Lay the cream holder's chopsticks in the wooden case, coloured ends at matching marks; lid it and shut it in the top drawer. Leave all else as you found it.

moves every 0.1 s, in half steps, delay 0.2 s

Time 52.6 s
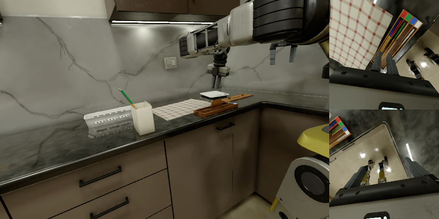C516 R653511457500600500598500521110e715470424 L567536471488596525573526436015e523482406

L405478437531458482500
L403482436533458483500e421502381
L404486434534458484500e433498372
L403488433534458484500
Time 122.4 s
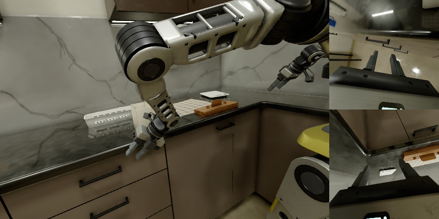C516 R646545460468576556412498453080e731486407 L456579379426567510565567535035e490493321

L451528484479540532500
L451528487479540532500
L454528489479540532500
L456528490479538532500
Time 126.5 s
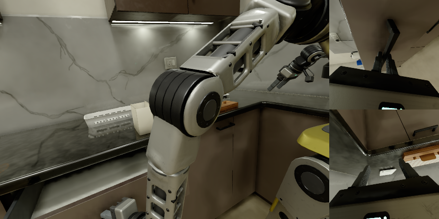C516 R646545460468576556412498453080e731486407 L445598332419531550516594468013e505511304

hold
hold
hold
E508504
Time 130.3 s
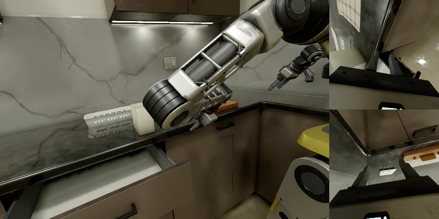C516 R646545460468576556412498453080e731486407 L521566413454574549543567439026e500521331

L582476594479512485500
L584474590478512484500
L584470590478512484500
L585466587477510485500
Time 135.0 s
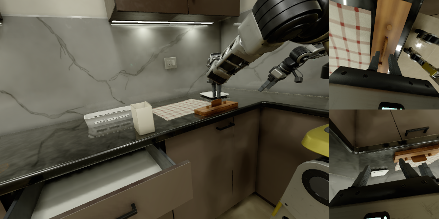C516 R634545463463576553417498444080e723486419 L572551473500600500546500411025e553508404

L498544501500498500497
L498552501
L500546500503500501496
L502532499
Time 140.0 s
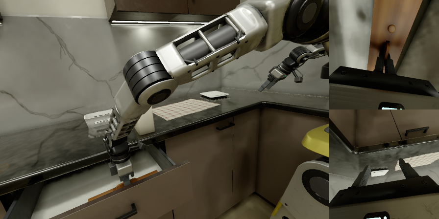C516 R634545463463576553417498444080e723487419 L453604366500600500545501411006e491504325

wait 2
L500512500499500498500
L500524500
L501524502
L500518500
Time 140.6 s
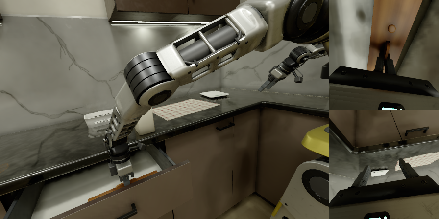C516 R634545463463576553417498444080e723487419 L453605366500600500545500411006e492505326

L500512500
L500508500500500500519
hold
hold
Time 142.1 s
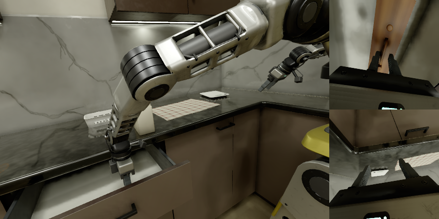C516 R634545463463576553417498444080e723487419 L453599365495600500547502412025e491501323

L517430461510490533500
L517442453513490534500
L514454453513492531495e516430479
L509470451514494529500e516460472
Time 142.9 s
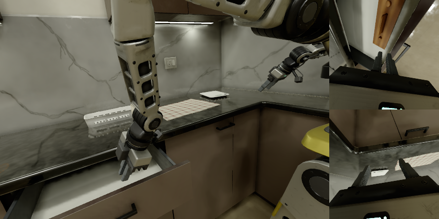C516 R634545463463576553417498444080e723486419 L458575346449585512547539421007e493463310

L499512438523500528500e502528483
L496524433530502529500e491554501
L491542429538504529500e474592538
L488558438543508524503e473626562
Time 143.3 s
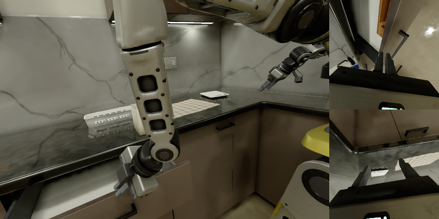C516 R634545463462576552417498444080e723486419 L458576332432568525536561430007e494466305

L484570461546508515503e494648554
L481570483543508510497
L480556509530504504500
L474536536516500500500
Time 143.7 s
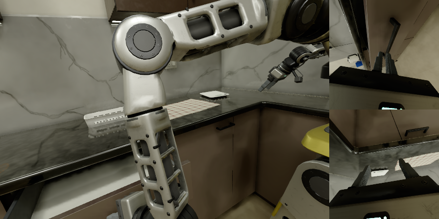C516 R634545463463576552417498444080e723486419 L455590321425545548521585452010e491492315

L470516547
L470506556
L461504573500500500500
L455504586
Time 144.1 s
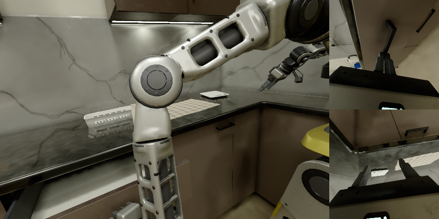C516 R634545463462576553417498444080e723486419 L449596330425539554519590462005e493505319

L454504589
L455504586
L457504582
L460504576e496506530
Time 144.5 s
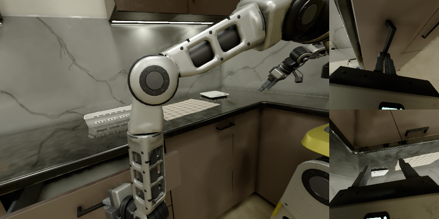C516 R634545463462576553417498444080e723486419 L441596347426538555519591462006e492504322

L465504568
L471504558
L475504549
L479504540
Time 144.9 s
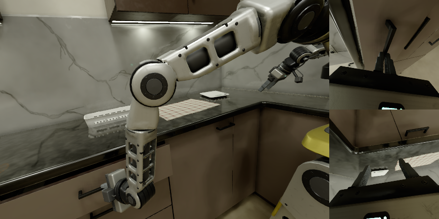C516 R634545463462576553417498444080e723487419 L433596363425538555519591462006e492505328

L483504531
L488504523
L489504518
L492504514
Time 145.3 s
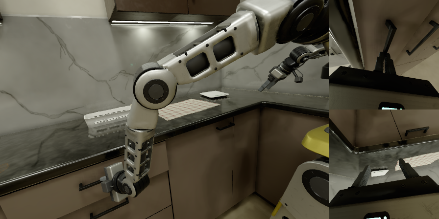C516 R634545463462576553417498444080e723487419 L428596371425538555519591462005e492507331

L494500513
L496500509
hold
L498500504
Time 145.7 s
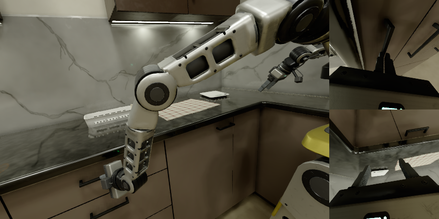C516 R634545463463576553417498444080e723487419 L427597374426539554519590462005e492508333

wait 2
L509498483500500500509
L518496460500500500532
L529492437
L535486429500500500531
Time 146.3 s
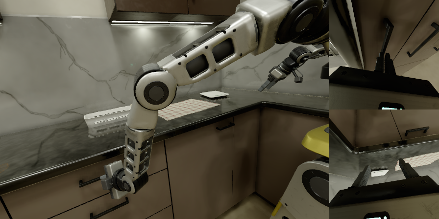C516 R634545463463576552417498444080e723487419 L429596370426539554519590462034e492507331

L537482428
L533478433500500500515
L525480447
L518486462
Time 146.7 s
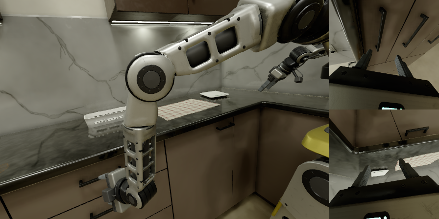C516 R634545463463576553417498444080e723487419 L436593356426539554519590462078e491502324

L510494481
hold
hold
hold
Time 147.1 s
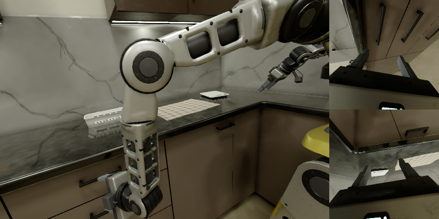C516 R634545463463576553417498444080e723487419 L439590350426539554519590462080e490497320

L500500500
hold
hold
hold
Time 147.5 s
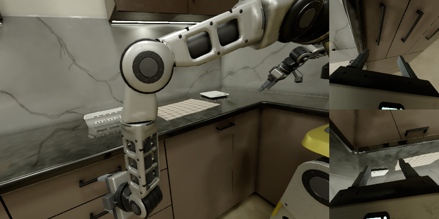C516 R634545463463576553417498444080e723487419 L439590350426539554519590462080e490497320

hold
hold
hold
hold
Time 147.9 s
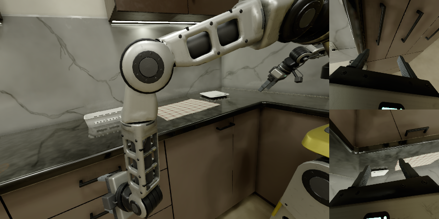C516 R634545463463576553417498444080e723487419 L439590350426539554519590462080e490497320

done
